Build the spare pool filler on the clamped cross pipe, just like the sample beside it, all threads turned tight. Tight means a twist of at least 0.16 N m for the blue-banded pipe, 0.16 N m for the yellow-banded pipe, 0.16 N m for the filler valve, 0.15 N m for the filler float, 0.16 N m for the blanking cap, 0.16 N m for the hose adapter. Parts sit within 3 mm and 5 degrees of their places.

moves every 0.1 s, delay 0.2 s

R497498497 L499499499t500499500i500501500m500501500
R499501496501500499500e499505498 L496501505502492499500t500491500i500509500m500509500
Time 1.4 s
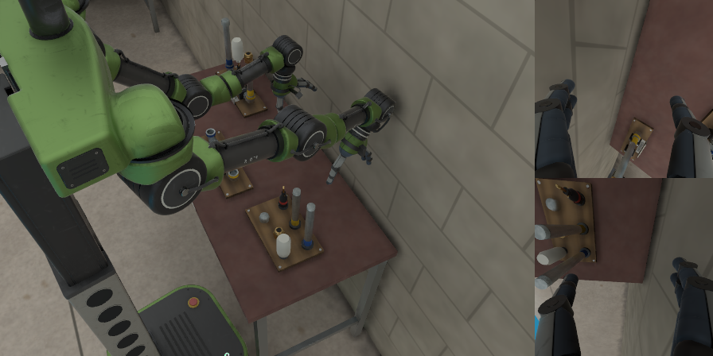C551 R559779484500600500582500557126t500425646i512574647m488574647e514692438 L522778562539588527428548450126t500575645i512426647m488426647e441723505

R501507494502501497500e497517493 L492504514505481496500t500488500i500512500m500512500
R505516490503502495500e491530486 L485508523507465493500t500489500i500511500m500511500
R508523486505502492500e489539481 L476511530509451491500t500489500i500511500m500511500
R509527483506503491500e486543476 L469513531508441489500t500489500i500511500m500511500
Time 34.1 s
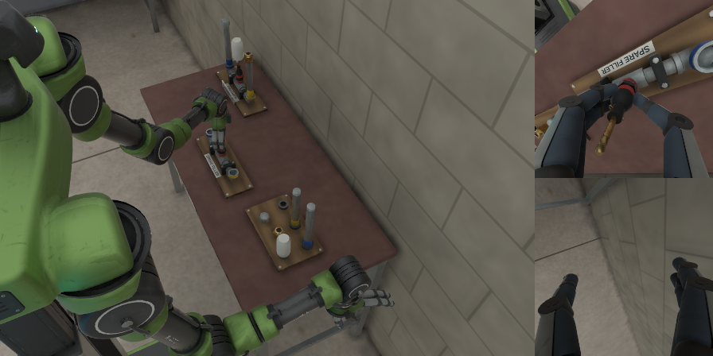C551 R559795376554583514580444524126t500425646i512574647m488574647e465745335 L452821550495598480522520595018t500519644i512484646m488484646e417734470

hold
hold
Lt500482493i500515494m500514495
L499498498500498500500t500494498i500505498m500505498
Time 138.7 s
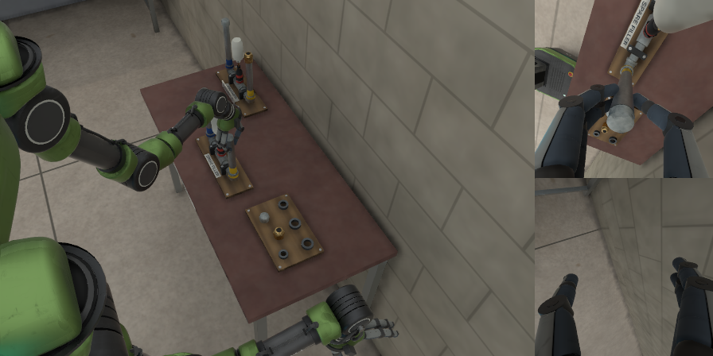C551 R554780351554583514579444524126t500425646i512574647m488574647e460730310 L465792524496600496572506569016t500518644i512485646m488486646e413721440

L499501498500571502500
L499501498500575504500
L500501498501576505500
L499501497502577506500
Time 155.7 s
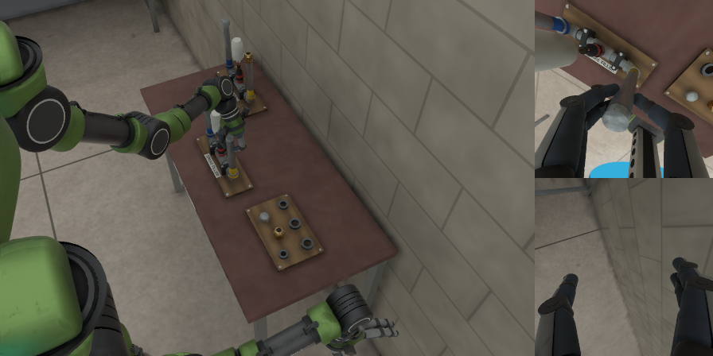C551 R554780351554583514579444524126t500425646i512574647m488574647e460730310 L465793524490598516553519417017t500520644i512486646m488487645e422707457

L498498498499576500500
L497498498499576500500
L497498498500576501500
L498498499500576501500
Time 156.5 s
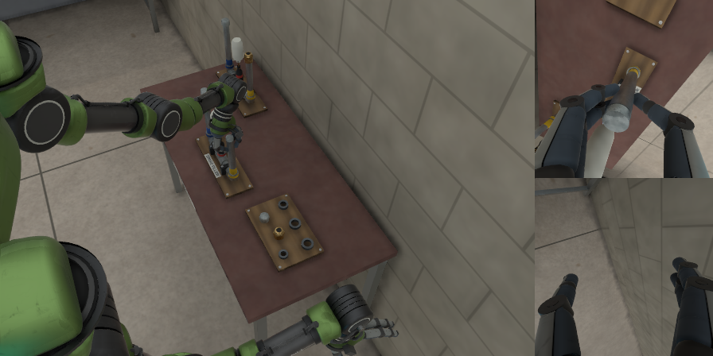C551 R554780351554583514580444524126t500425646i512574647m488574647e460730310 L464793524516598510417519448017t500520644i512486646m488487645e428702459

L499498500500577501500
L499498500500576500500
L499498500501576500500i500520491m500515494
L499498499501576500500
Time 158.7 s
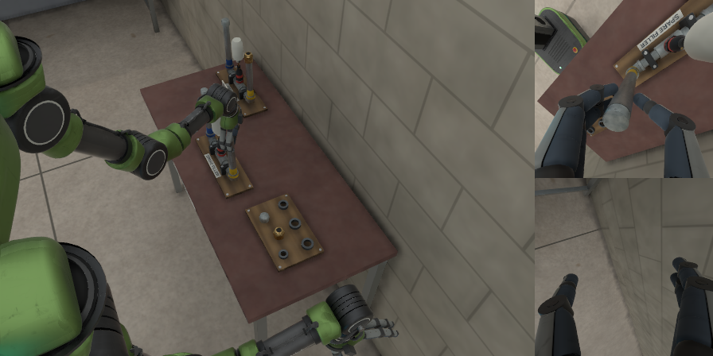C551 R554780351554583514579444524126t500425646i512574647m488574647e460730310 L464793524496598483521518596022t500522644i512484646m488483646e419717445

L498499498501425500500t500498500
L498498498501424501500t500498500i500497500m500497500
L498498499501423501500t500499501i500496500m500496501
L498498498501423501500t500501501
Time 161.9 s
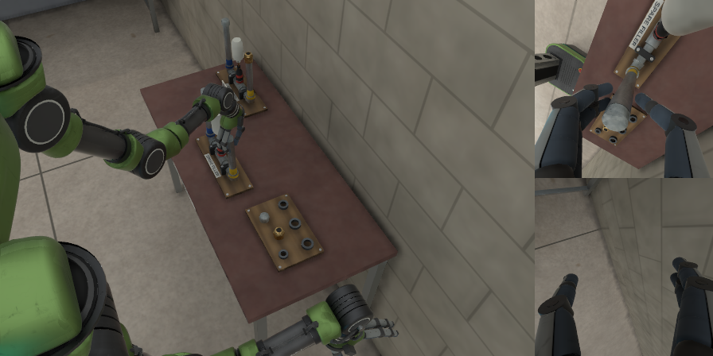C551 R554780351554583514579444524126t500425646i512574647m488574647e460730310 L465793525489598486561518577031t500524645i512477647m488477647e418717445

hold
Lt500495500i500505500m500505500
Lt500499500i500505500m500505500
Lt500501500i500505500m500505500
L499499498500502500500i500505500m500501500
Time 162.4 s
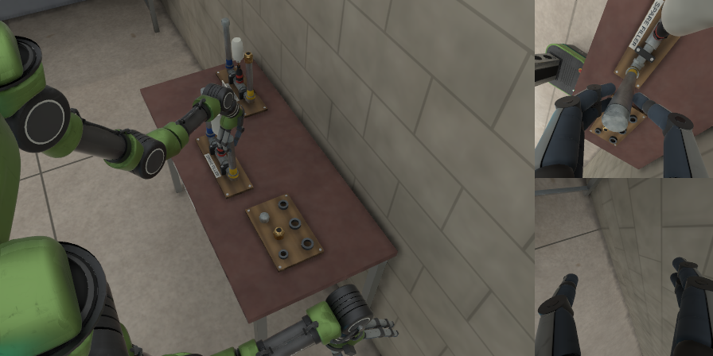C551 R554780351554583514579444524126t500425646i512574647m488574647e460730310 L465793525489598486561518577022t500521646i512482647m488482647e418717445

L500499498500514500500t500499500i500501500m500501500
L500499498500529500500t500489496i500506497m500507497
L500499497500548500500t500480492i500513495m500514495
L500499497500562500500i500513495m500514495
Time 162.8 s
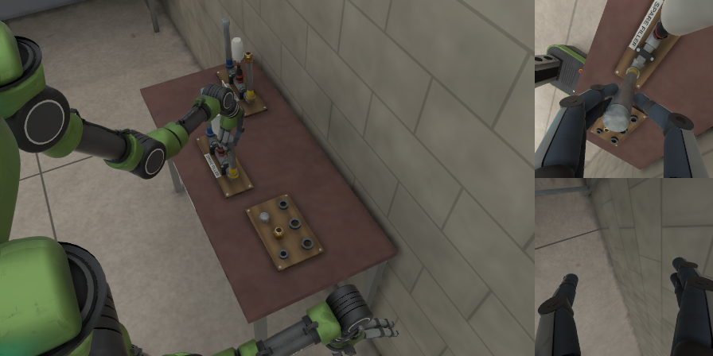C551 R554780351554583514579444524126t500425646i512574647m488574647e460730310 L465793524487598487570518569020t500521646i512484647m488483647e418717445

L500498496500572500500t500480492i500514495m500514495
L500498496500576500500t500478491i500515494m500515494
L499498496499577499500t500476489i500517493m500517493
L499498496499577499500t500475488i500517492
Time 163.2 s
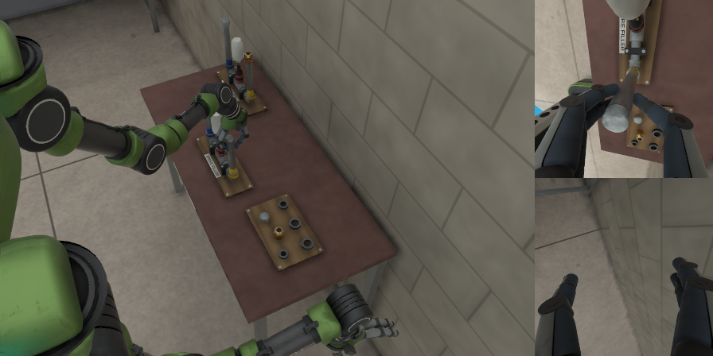C551 R554780351554583514580444524126t500425646i512574647m488574647e460730310 L465794524481598497597519516017t500520645i512486646m488485646e418714449

L498498496499577499500
L498498497499575500500t500476489
L498498497499568500500
L498498498499556500500
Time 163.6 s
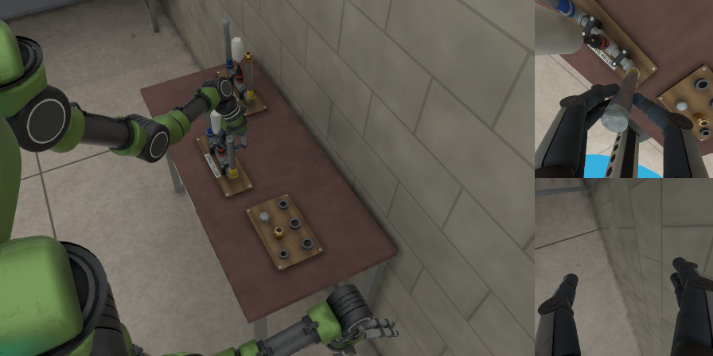C551 R554780351554583514580444524126t500425646i512574647m488574647e460730310 L465794524486598512576519438016t500519644i512485646m488485646e421709455

L499498499499538500500i500521491
hold
Li500524489m500510495
hold
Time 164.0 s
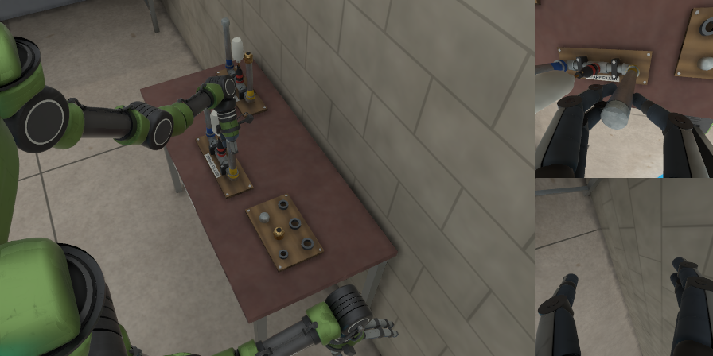C551 R554780351554583514579444524126t500425646i512574647m488574647e460730310 L464794523495598517530518406015t500518644i512482647m488490645e424704459

hold
hold
R500500499 Lt500489496i500513496m500505498
Lt500501500i500501500m500501500
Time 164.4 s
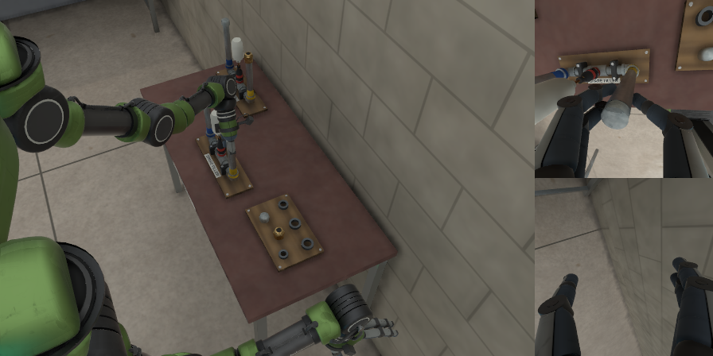C551 R554780351554583514579444524126t500425646i512574647m488574647e460730310 L464794523495598517527517405017t500519644i512481647m488489645e424704460

Lt500502500i500499500m500499500
Lt500503500i500498500m500497500
Lt500503500i500497500m500496500
L502496500501499500500t500508500i500492499m500487500
L502489499500490500500t500518501i500486499m500477500
L500480498499479500500t500515501m500476500
L500468498498463499500t500507501i500492500m500487501
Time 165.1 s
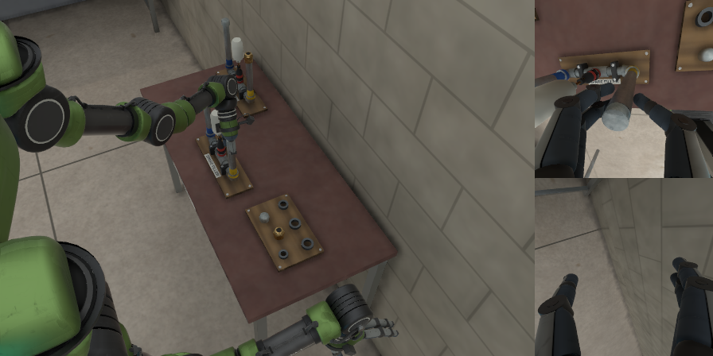C551 R554780351554583514580444524126t500425646i512574647m488574647e460730310 L465793524495598517527518405029t500525644i512476647m488481645e424704459

L501460495497451498500m500497501
L508457486497442497500
L517461474497440496500
L528473457497444495500
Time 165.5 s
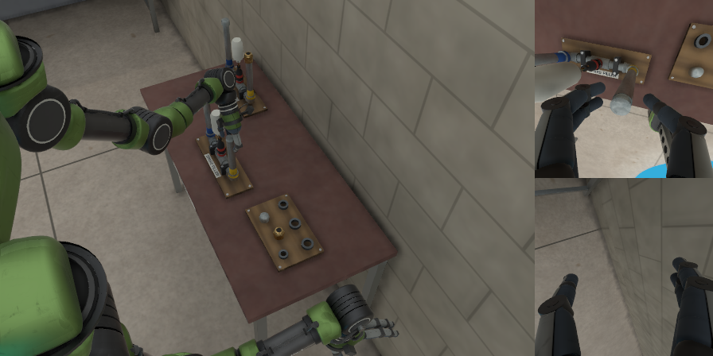C551 R554780351554583514579444524126t500425646i512574647m488574647e460730310 L465784524490599512562516423053t500535645i512466647m488464646e420711453

L537488444497453494500m500501500
L541505437497464493500
L542518436498473494500
L540529438499481495500
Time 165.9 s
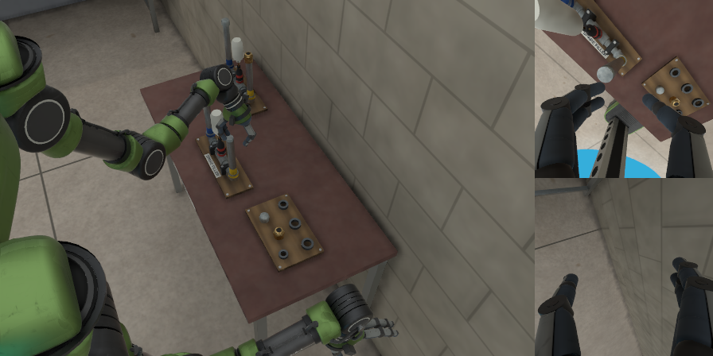C551 R554780351554583514579444524126t500425646i512574647m488574647e460730310 L476776508492600502597509475052t500535645i512466647m488466647e417721438

L539536440500486497500
L538541441500490499500
L537544442500493499500
L536546444500496500500
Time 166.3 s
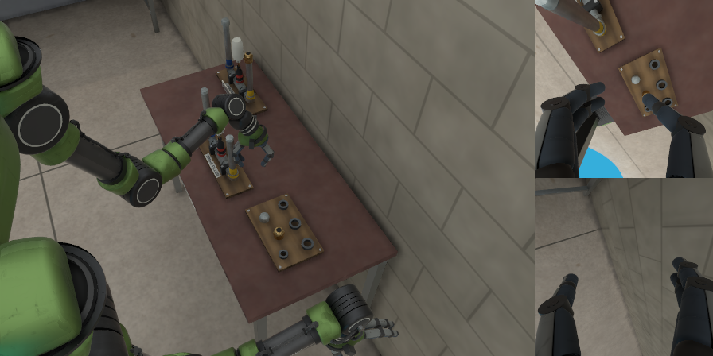C551 R554780351554583514579444524126t500425646i512574647m488574647e460730310 L488785491495600500600505493052t500535645i512466647m488466647e416726426

L534546445500497499500
L530541452
L525534460500498499500
L516522474
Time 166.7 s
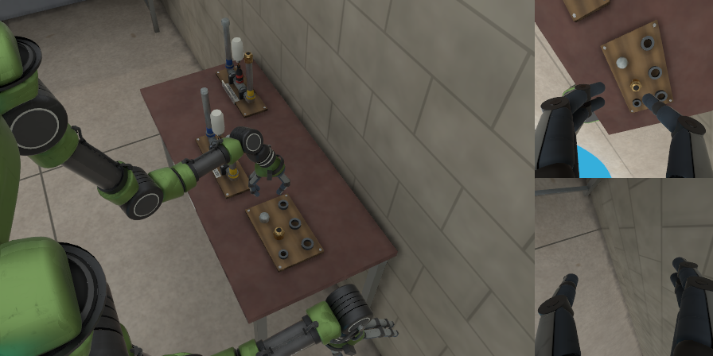C551 R554780351554583514579444524126t500425646i512574647m488574647e460730310 L499800474495600500600505498052t500535645i512466647m488466647e419726421

hold
hold
L500500498
hold
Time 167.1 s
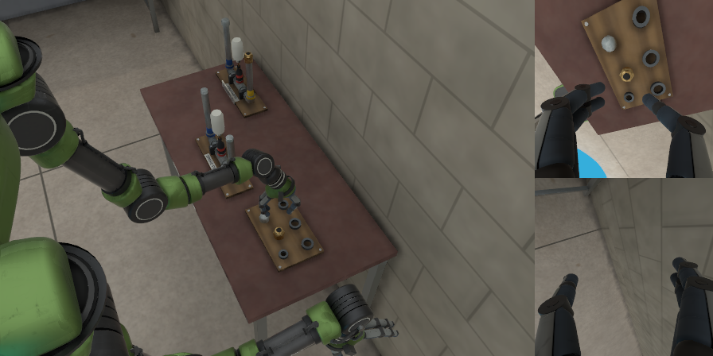C551 R554780351554583514579444524126t500425646i512574647m488574647e460730310 L505807466495600500600505500052t500535645i512466647m488466647e421726419

hold
hold
hold
L500499499
L500499500
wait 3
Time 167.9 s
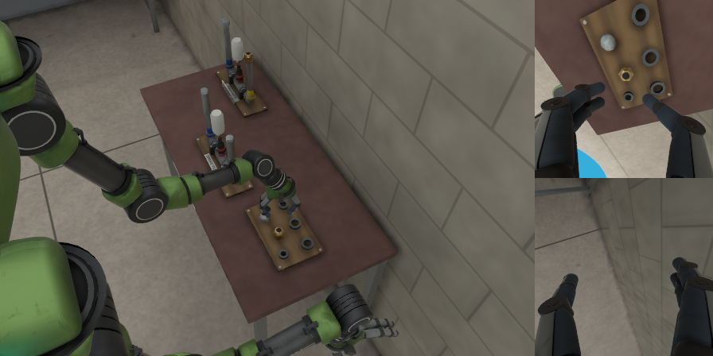C551 R554780351554583514579444524126t500425646i512574647m488574647e460730310 L505807466496600499600504500052t500535645i512466647m488466647e421726420

hold
R500504499e501505500 L499504498e501505500
R500513499e501513500 L499512498e501513500
R499523499e501521500 L499522498e501521500
R499531499e500526500 L500530499e502525501
R499533499e500528500 L500532499e503527502
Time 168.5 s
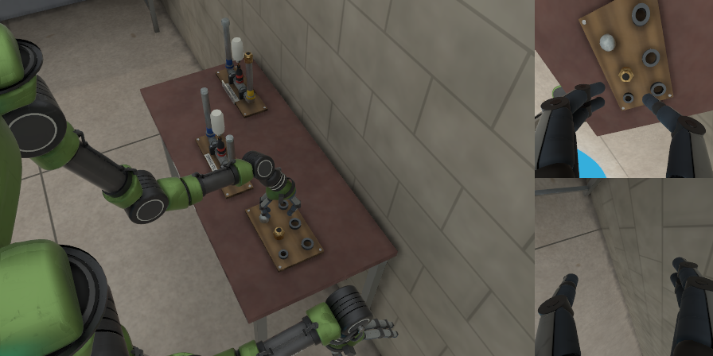C551 R554783351554583514579444524126t500425646i512574647m488574647e460733310 L505811466495600499600505500052t500535645i512466647m488466647e421729420

R499532498e500528500 L500531499e502527501
R500529498e501528500 L500529499e501527501
R500526498e501528500 L500525499e500528500
R500519499e501526501 L500519499e499527499
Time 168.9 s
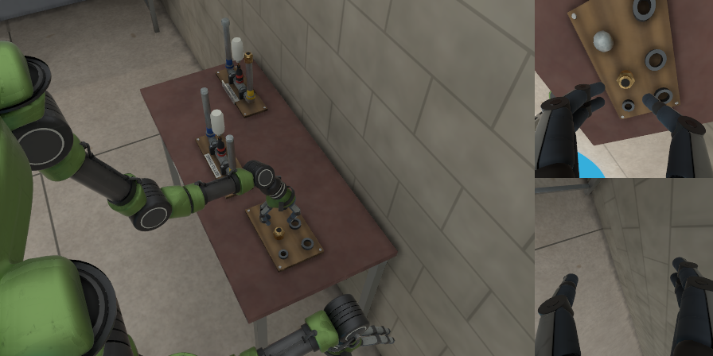C551 R554794351554583514579444524126t500425646i512574647m488574647e460742310 L505821466495600499600505500052t500535645i512466647m488466647e422738420

hold
hold
hold
hold
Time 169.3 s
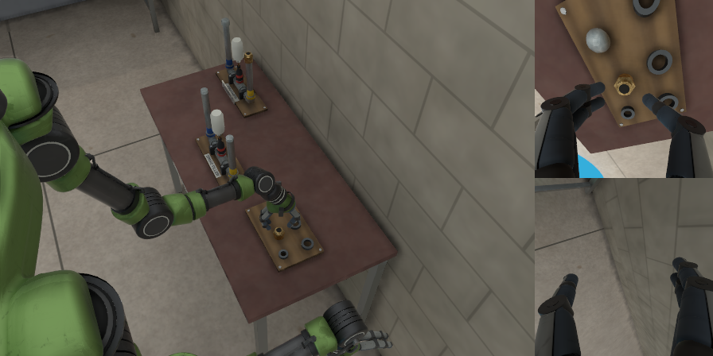C551 R554799351554583514579444524126t500425646i512574647m488574647e460749310 L505826466496600499600504500052t500535645i512466647m488466647e421745420

L499504498
L499510498501500500500
L499518498
L499524498
L500527499
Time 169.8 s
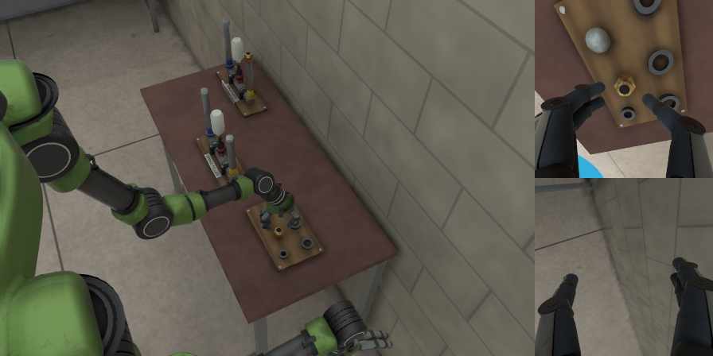C551 R554799351554583514579444524126t500425646i512574647m488574647e460749310 L505828465495600500600505500052t500535645i512466647m488466647e422744420

L500527499
L500523499
R499500498 L499517499
hold
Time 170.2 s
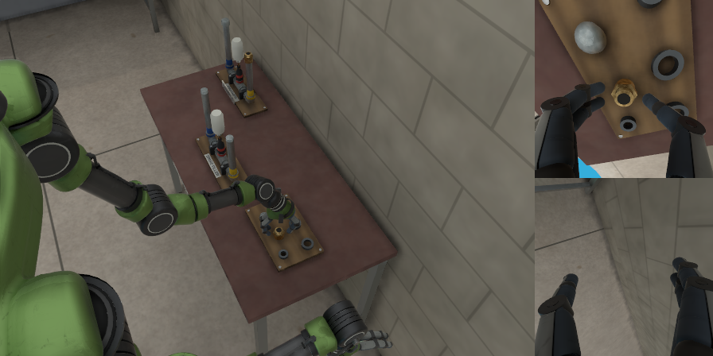C551 R554799351554583514579444524126t500425646i512574647m488574647e460749310 L505837465495600500600505500052t500535645i512466647m488466647e426742422

L499504498
hold
Lt500501501
L499501499
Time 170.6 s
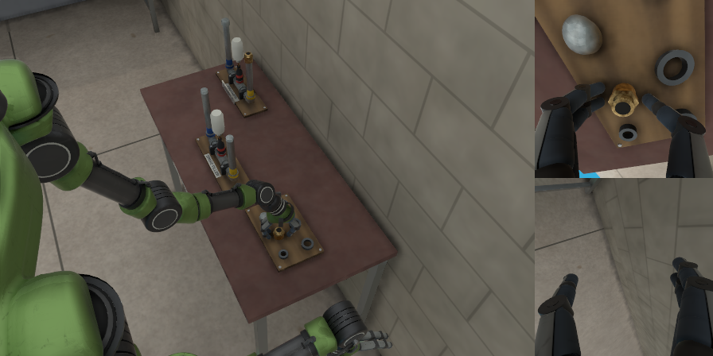C551 R554799351554583514579444524126t500425646i512574647m488574647e460749310 L505840465496600500600504500051t500534645i512466647m488466647e427741423

hold
Lt500495500i500505500m500505500
hold
Li500505500m500505500
Lt500495500i500505500m500505500
Lt500495500i500505500m500505500
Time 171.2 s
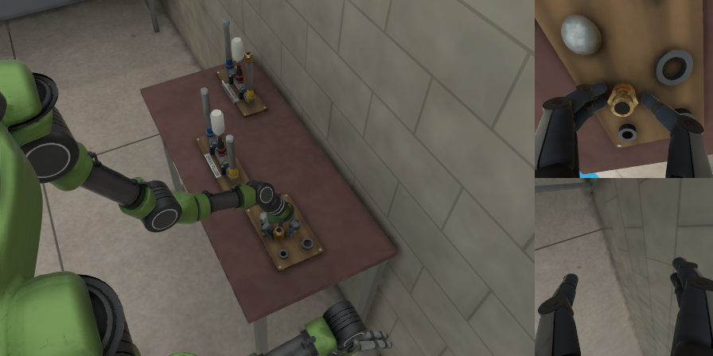C551 R554799351554583514579444524126t500425646i512574647m488574647e460749310 L505840466496600500600504500045t500532645i512470647m488469647e427741423

Lt500495500i500505500m500505500
Lt500495500i500505500m500505500
Lt500495500i500505500m500505500
Lt500495500i500505500m500505500
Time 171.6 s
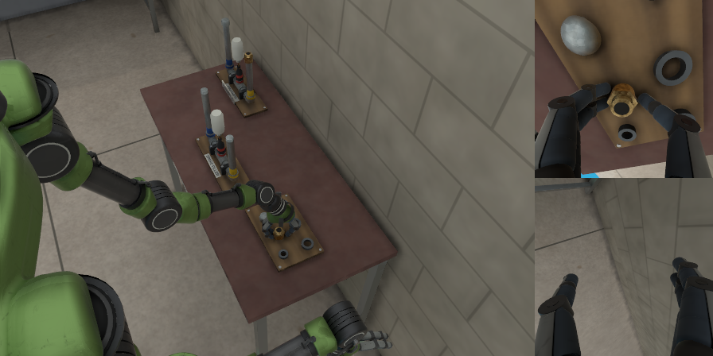C551 R554799351554583514579444524126t500425646i512574647m488574647e460749310 L505840466496600500600504500035t500528645i512476647m488475647e427741423

Lt500495500i500505500m500505500
Lt500499500i500501500m500501500
Lt500489497i500507498m500507498
Lt500480493i500514495m500514495
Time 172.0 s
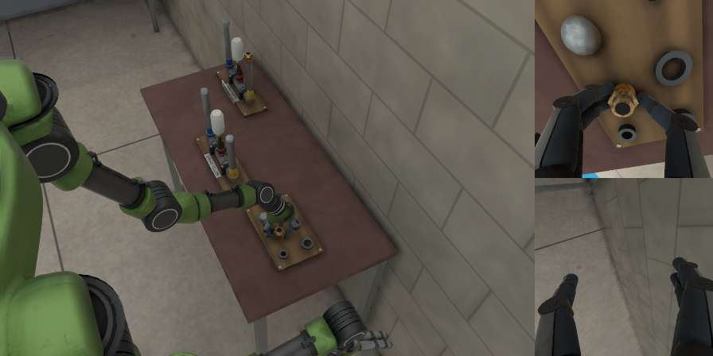C551 R554799351554583514579444524126t500425646i512574647m488574647e460749310 L505840466496600500600504500030t500526646i512479647m488479647e427741423

Lt500474488i500519492m500519492
Lt500477490
Lt500477490i500520492m500520492
Lm500520493
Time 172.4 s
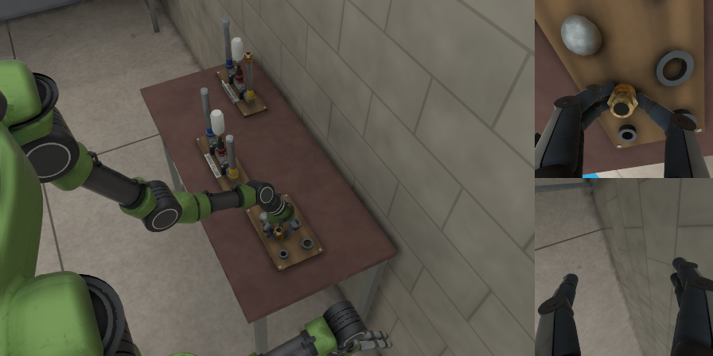C551 R554799351554583514579444524126t500425646i512574647m488574647e460749310 L505840466496600500600504500025t500522644i512480646m488480646e427741423

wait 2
R500498499 L499498499
R500492499e501492501 L499491499e501492500
R500482499e501483501 L499482499e500483500
R499472499e501475501 L500471499e499476499
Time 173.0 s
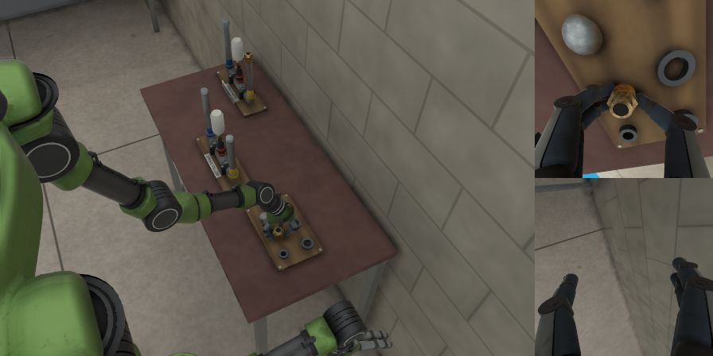C551 R554798351554583514580444524126t500425646i512574647m488574647e460748310 L505840465495600500600505500025t500522644i512480646m488480646e427741423

R499468499e501472501 L500466499e498473499
R499467498e501472501 L500465499e498473499
R499471498e501472501 L500469499e500472500
R500472499e501472501 L500472498e501472500
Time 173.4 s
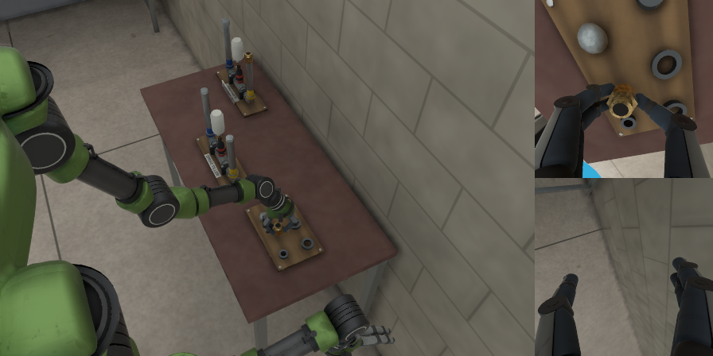C551 R554789351554583514579444524126t500425646i512574647m488574647e460740310 L505830466496600500600504500025t500522644i512480646m488480646e426734423

R500477499e501472500 L500476498e503471502
R500484499e500477500 L500483498e505474503
hold
L499496499
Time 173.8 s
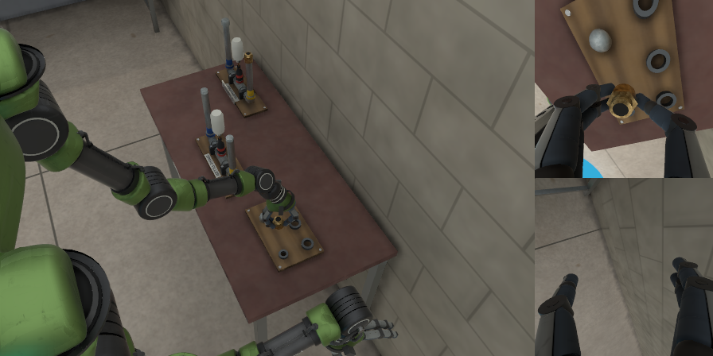C551 R554781351554583514579444524126t500425646i512574647m488574647e460732310 L505822465496600500600504500025t500522644i512480646m488480646e426725423

hold
hold
L493488508500496500500
L486477518500491500500
L478462531500486500500
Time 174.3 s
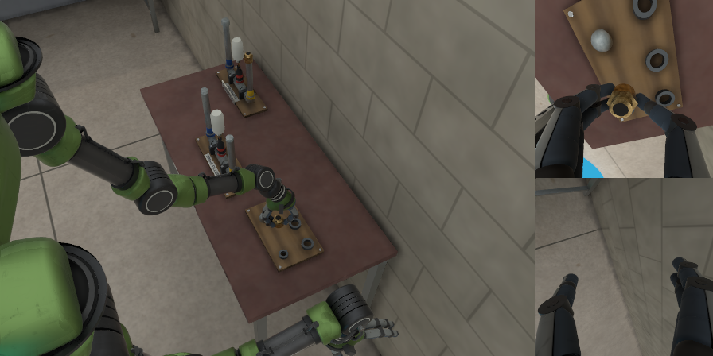C551 R554780351554583514580444524126t500425646i512574647m488574647e460730310 L505821466495600500600505500025t500522644i512480646m488480646e426723423

L471452539500482500500t500478492m500520492
L468445545501479500500
L466443548501478500500
L466443548500478500500
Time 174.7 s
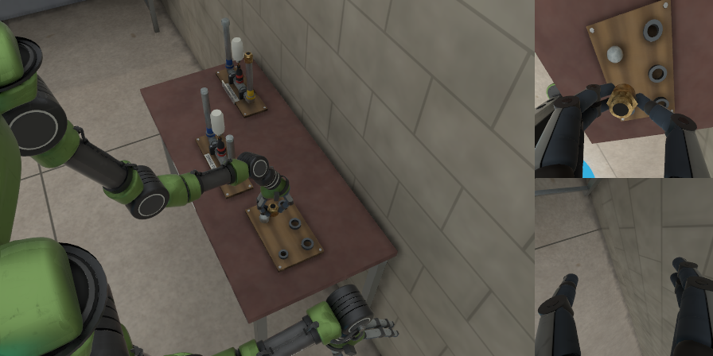C551 R554780351554583514579444524126t500425646i512574647m488574647e460730310 L498810475496600499599504515025t500522644i512480646m488480646e418727421

L465444548500478501500
L465445549500478501500
L464446550500477501500
L463449552500477500500
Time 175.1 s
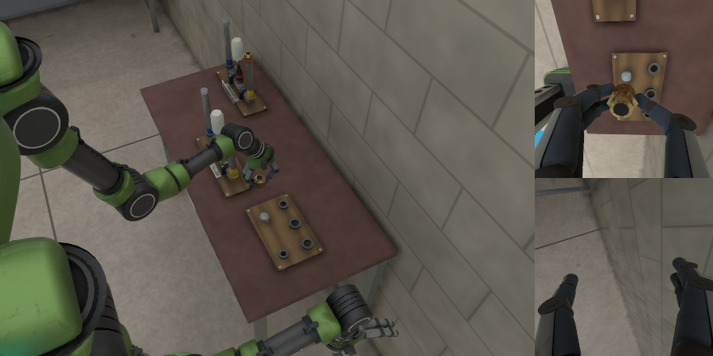C551 R554780351554583514579444524126t500425646i512574647m488574647e460730310 L487792491496600498592504539025t500522644i512480646m488480646e413727423

L461455554500477500500
L460466557500477500500
L460479557501477501500
L467494547501481501500
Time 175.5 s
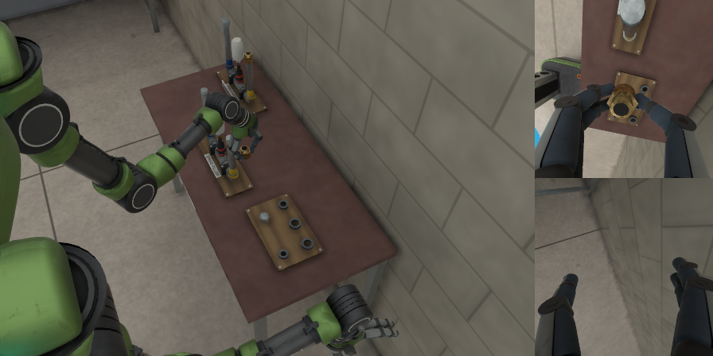C551 R554780351554583514579444524126t500425646i512574647m488574647e460730310 L476776508497600497579504561025t500522644i512480646m488480646e413725430

L475504533501485501500
L486506518
hold
hold
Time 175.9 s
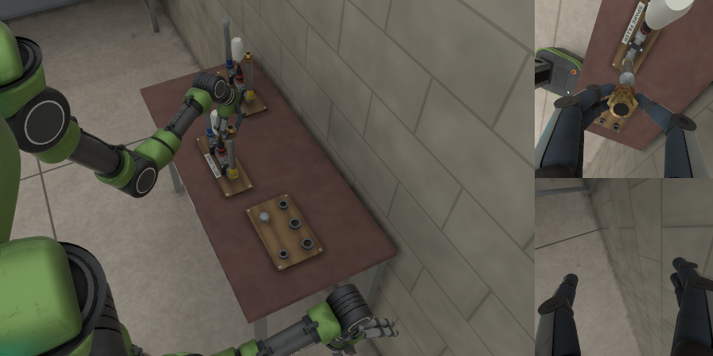C551 R554780351554583514579444524126t500425646i512574647m488574647e460730310 L465775523497600496565505576025t500522644i512480646m488480646e412723437

hold
hold
L500502498499500501500
L500505498498500501500
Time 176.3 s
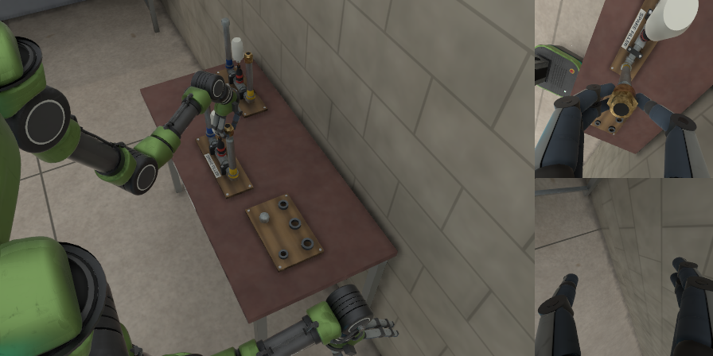C551 R554780351554583514579444524126t500425646i512574647m488574647e460730310 L464775525497600497563504577025t500522644i512480646m488480646e412723437

L501507499498500501500
L501509499498500501500
L500509498
L500508498
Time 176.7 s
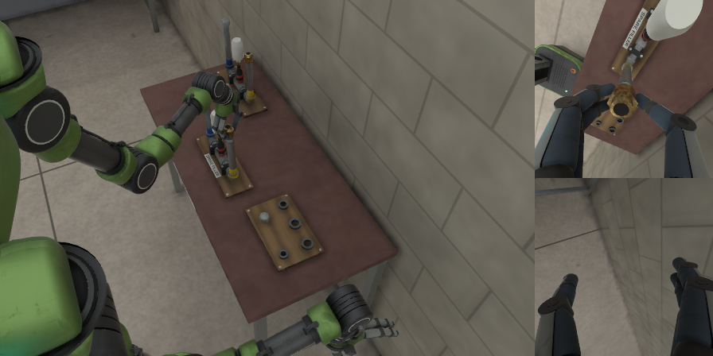C551 R554780351554583514579444524126t500425646i512574647m488574647e460730310 L465777525496600495563506577025t500522644i512480646m488480646e413722438

L500507498
L500506499
L499506499
L499505499500502500500
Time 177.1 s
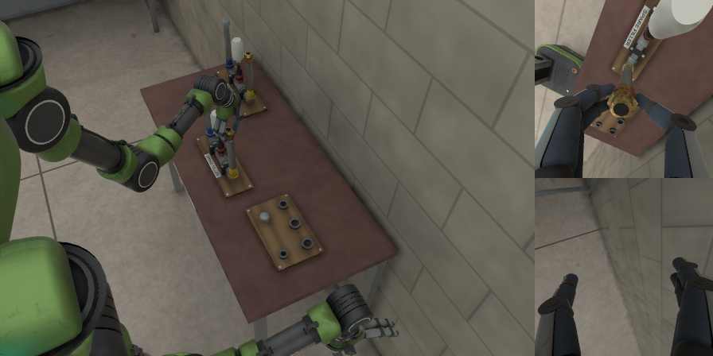C551 R554780351554583514579444524126t500425646i512574647m488574647e460730310 L465781524495600494563508577025t500522644i512480646m488480646e414722439

L499502499500514500500
L499502499500529500500
L499503498500548500500
L499503498500562500500
